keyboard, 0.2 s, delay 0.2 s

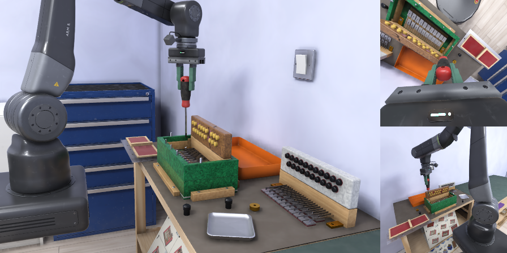R -11 122 1081, 0 100 0, -86 0 51, 31. Base. Camera 387, 0 23 97, 100 -1 0

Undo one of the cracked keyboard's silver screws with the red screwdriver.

> f1 x31
